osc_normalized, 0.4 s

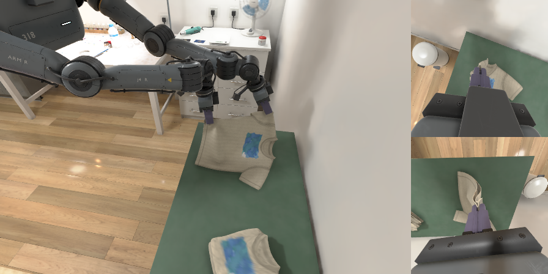R 583 124 193, 13 5 -99, -36 93 0, 4. L 784 269 194, 45 18 -87, 36 -93 0, 3. Base. Camera 818 -486 715, -28 67 -69, 93 37 -1

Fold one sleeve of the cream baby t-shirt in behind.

[0.000, 0.000, 0.000, 0.000, 0.000, 0.000, 1.00, 0.000, 0.000, 0.000, 0.000, 0.000, 0.000, 0.97, 0.000, 0.000, 0.000]
